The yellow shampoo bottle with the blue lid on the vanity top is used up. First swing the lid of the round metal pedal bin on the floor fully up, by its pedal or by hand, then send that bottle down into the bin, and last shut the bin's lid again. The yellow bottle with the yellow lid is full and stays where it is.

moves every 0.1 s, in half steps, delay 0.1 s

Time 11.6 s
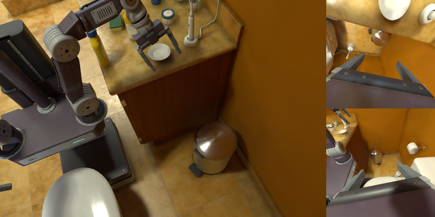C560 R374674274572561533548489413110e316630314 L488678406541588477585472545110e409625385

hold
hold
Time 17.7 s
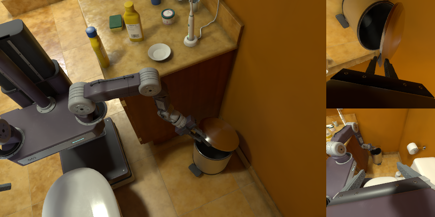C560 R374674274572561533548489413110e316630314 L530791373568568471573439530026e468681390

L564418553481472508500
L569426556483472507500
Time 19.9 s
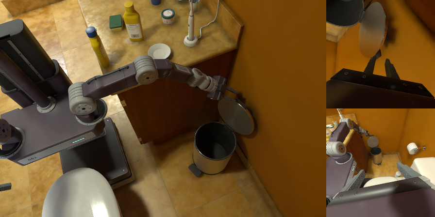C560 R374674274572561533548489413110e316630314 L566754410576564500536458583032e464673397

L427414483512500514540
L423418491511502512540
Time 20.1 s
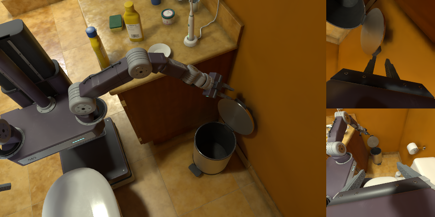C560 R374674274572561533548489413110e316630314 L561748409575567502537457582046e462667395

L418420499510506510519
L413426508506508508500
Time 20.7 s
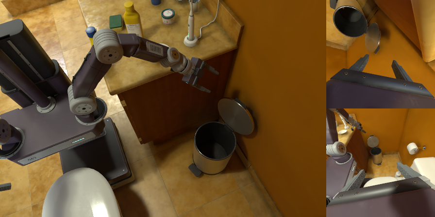C560 R374674274572561533548489413110e316630314 L536724412569572503545454576080e441640392

L406442530505504511500
L403442529506502513500
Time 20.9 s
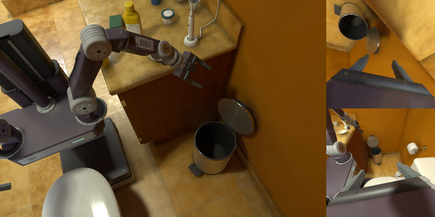C560 R374674274572561533548489413110e316630314 L527717415567574504547453575080e433634392

L403444529508500514500
L403444529508498514500
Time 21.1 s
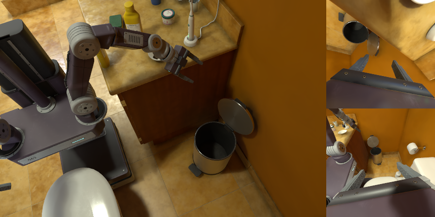C560 R374674274572561533548489413110e316630314 L514709418564577506550454573080e420628389

L404444531509496516500
L402446530509496520500
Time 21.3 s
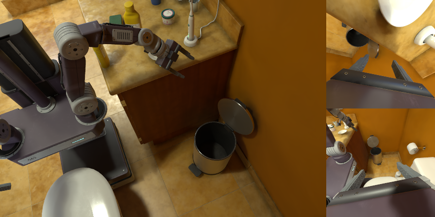C560 R374674274572561533548489413110e316630314 L505704421560579508551454572080e412626386

L399448530511494522500
L398448528512492524500
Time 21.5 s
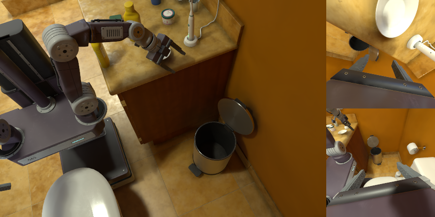C560 R374674274572561533548489413110e316630314 L494698424555583512553455572080e405625383

L396448527513492525500
L396448527512492528500
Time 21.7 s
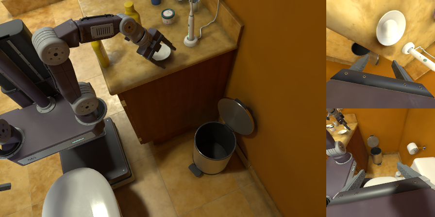C560 R374674274572561533548489413110e316630314 L484693426548586517555456571080e400624379

L394450526514490530500
L391450523512488531500
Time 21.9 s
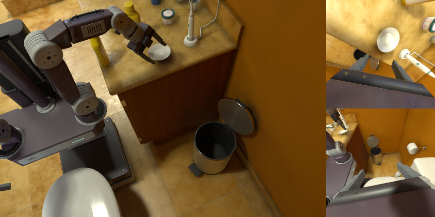C560 R374674274572561533548489413110e316630314 L473687429539590522557458571080e396625376

L392448520511488534500
L389448517511486536500
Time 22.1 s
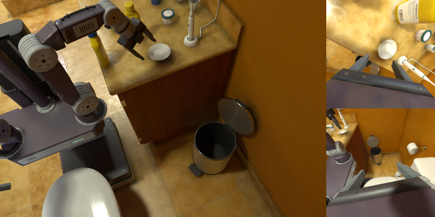C560 R374674274572561533548489413110e316630314 L462682430528592527558461572080e393625374

L390450514509486537500
L392452510507486537500
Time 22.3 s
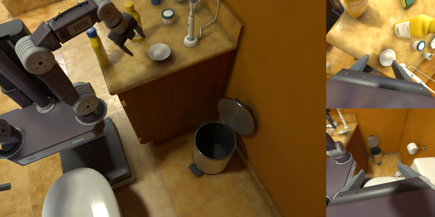C560 R374674274572561533548489413110e316630314 L451677432515594531559466573080e391625372

L395454508505484538500
L400458504503484539500
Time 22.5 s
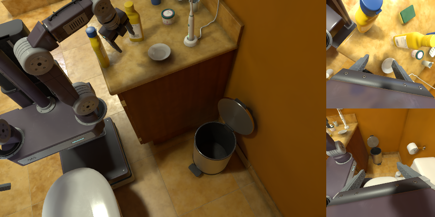C560 R374674274572561533548489413110e316630314 L443673432506594532560471575080e391625372

L408462501502484540500
L417466497501484539500
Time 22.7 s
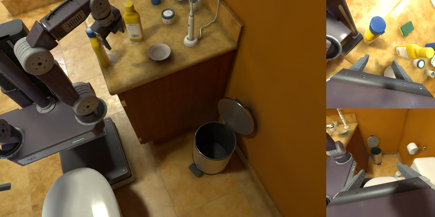C560 R374674274572561533548489413110e316630314 L431668432488594533559480578080e392625373

L426470496499486537500
L442476494499488533500
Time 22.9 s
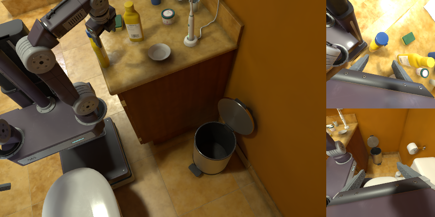C560 R374674274572561533548489413110e316630314 L423665431475592531557488581080e393625374

L458482496498490526500
L476490497499494516500
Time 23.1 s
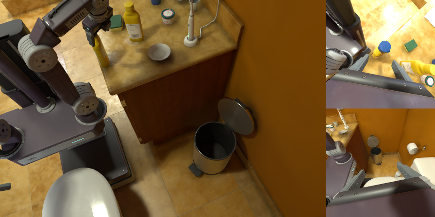C560 R374674274572561533548489413110e316630314 L419664431468590530556492583080e394625375

hold
hold
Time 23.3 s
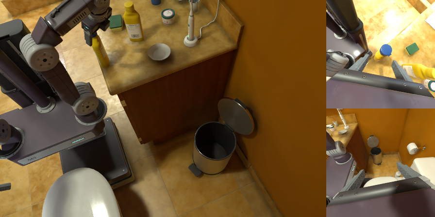C560 R374674274572561533548489413110e316630314 L418663431464588529555495584080e395625375

hold
L500498500
L498498501501498502500
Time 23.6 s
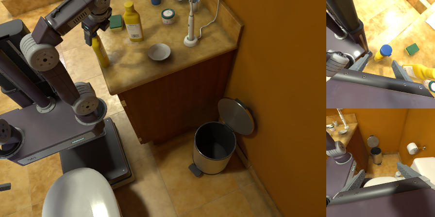C560 R374674274572561533548489413110e316630314 L418663431463588529554495584080e395625376

L493500510503496508500
L487504519506492515500
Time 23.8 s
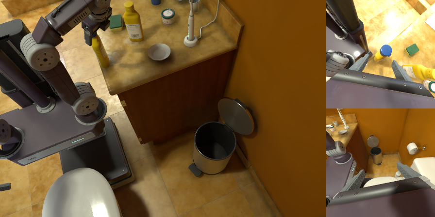C560 R374674274572561533548489413110e316630314 L417663431461587529553496584080e396624376

L478506528509488523500
L471508532510484527500
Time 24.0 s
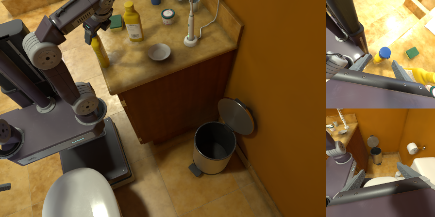C560 R374674274572561533548489413110e316630314 L415663434453583530550497586080e398624378

L469508529510484527500
L473508524509488523500
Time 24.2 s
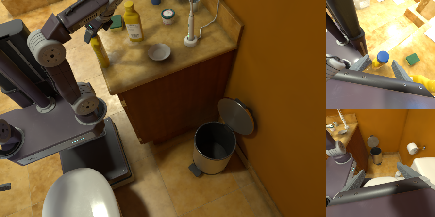C560 R374674274572561533548489413110e316630314 L412665438443577529545500589080e401624380

L474512518505494514500
L476514515
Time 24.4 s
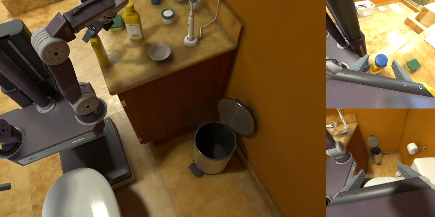C560 R374674274572561533548489413110e316630314 L409666440438573529542500591080e402625381

L484508509
hold
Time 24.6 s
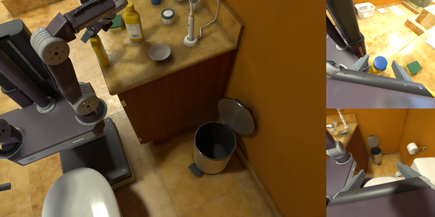C560 R374674274572561533548489413110e316630314 L407667441437573529542501591080e401624381

hold
L502498499501500502460
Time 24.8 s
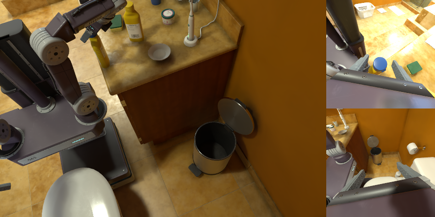C560 R374674274572561533548489413110e316630314 L407667441438573529542500591080e401624381

L500500500501500502460
L499500498500500500460
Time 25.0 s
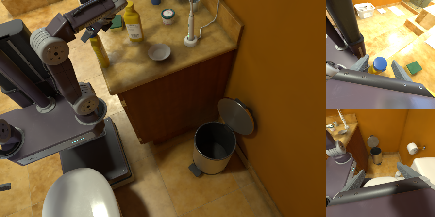C560 R374674274572561533548489413110e316630314 L407667441437572529542500591063e402624381

L499500498499500498460
L499498498500500500490
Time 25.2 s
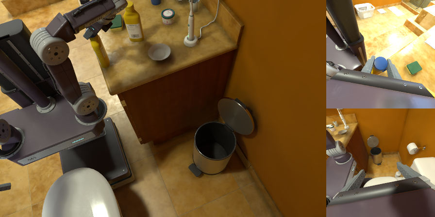C560 R374674274572561533548489413110e316630314 L407667441437572529542500591040e401624381

L500498500500500500490
L500500500500500500490
hold
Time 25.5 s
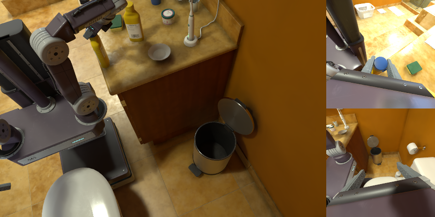C560 R374674274572561533548489413110e316630314 L407667441437572529542500591040e401624381

hold
hold
hold
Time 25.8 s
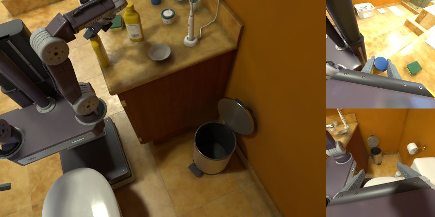C560 R374674274572561533548489413110e316630314 L407667441437572529542500591040e401624381

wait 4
L504486499501508494500
L510472500502516489500
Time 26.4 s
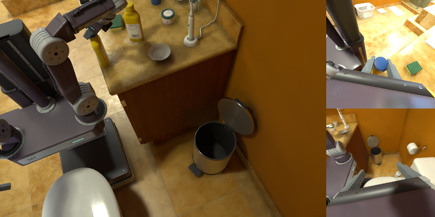C560 R374674274572561533548489413110e316630314 L408666441439573530544500590040e401624380

L516460498503524483500
L522456497502530482500
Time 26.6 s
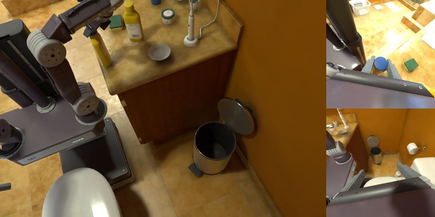C560 R374674274572561533548489413110e316630314 L409662441446576536551496586040e398624378

L530456494502532482500
L534460493500534483500
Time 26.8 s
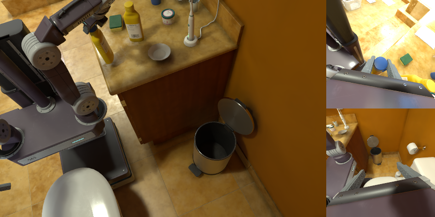C560 R374674274572561533548489413110e316630314 L411659440453579541558493581040e396624376

L540470491497534485500
L546478489495534486500
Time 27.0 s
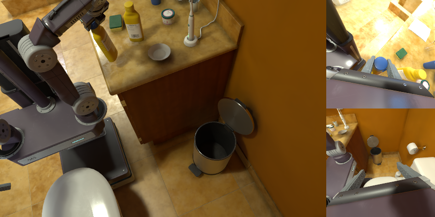C560 R374674274572561533548489413110e316630314 L416654439466582546570489571040e393625374

L554486489494536487500
L562496488491536487500
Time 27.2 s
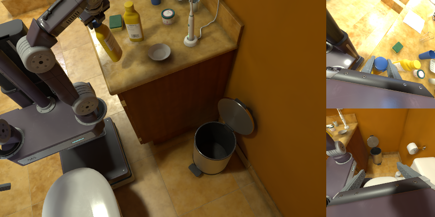C560 R374674274572561533548489413110e316630314 L422653438476584548578487562040e392625374

L572506484487536489500
L581512479486536490500
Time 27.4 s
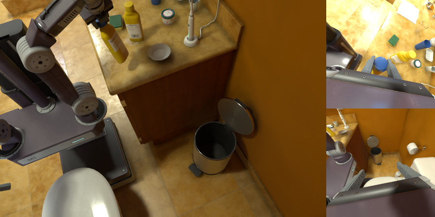C560 R374674274572561533548489413110e316630314 L429653437485587547584486552040e393625374

L588516475487536492500
L592520471485536493500
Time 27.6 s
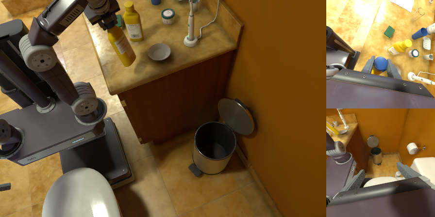C560 R374674274572561533548489413110e316630314 L438655434494589545590486541040e395625376

L596522466485536496500
L599528464484536499500
